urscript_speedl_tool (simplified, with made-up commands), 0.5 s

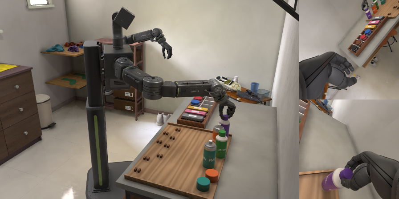R 388 594 1246, 0 100 0, 91 0 41, 24, tips 13 21 104, 20 57 105, 5 57 105, -8 34 52, -18 33 47. L 129 461 2015, 0 100 0, -81 0 58, 15, tips 13 -25 105, 20 -53 105, 5 -54 105, -9 -34 55, -18 -33 50. Base. Camera 734, 0 37 93, 100 0 0

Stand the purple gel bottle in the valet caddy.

right: speedl(in_tool([0.101, 0.045, -0.119, 0.00, 0.00, 0.00]), a=5)
right: rq_move(229)
right: set_thumb([0.002, 0.013, -0.006])
right: set_index([-0.001, -0.007, -0.002])
right: set_middle([0.000, -0.005, -0.002])
right: set_ring([0.000, 0.000, -0.004])
right: set_little([-0.002, 0.003, -0.008])
left: speedl(in_tool([0.001, -0.001, 0.000, 0.00, 0.00, 0.00]), a=5)
left: rq_move(206)
left: set_thumb([0.000, 0.000, 0.000])
left: set_index([0.000, 0.000, 0.000])
left: set_middle([0.000, 0.000, 0.000])
left: set_ring([0.000, 0.000, 0.000])
left: set_little([0.000, 0.000, 0.000])
set_base([0.000, 0.000, 0.000])
